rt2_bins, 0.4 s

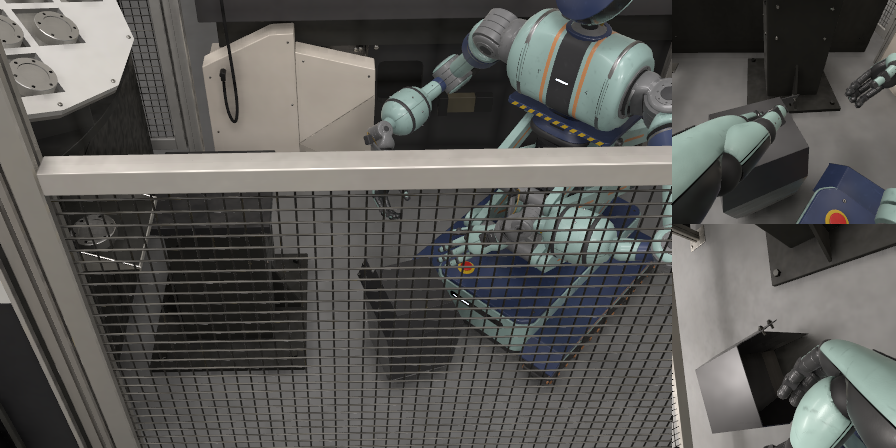R 350 -271 382, 18 97 -14, 47 -21 -85, 49, tips 15 15 124, 21 79 126, 4 79 125, -12 80 122. L 349 -9 418, -51 -28 -81, -77 57 29, 30, tips 55 -104 75, 27 -144 97, 4 -154 102, -18 -145 97. Camera 1556 682 1793, -51 -51 -70, -70 72 -1

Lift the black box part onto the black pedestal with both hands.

0 130 152 100 181 157 94 123 128 128 128 128 128 128 128 128 128 128 128 128 115 146 125 134 138 125 175 128 128 128 128 128 128 128 128 128 128 128 128
